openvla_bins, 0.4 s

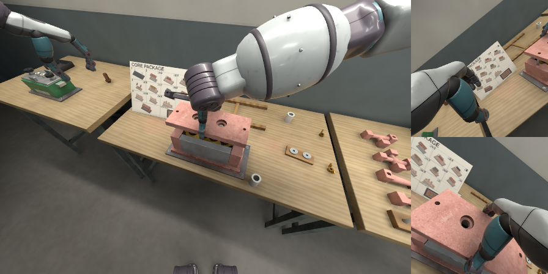R 13 -62 560, -1 63 78, 32 -74 59, 119, tips 24 -18 149, 30 138 148, 6 137 151. L -462 -240 496, 1 63 77, -49 68 -55, 69, tips 21 -13 153, 29 -103 155, 6 -103 155. Base. Head 0 51. Camera 616, 0 -63 -78

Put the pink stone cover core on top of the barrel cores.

127 133 135 128 129 127 255 128 128 128 128 128 128 128 128 128 128 128 128 128 128 128 148 128 128 128 128 128 128 128 128 128 128 128 128 128 128
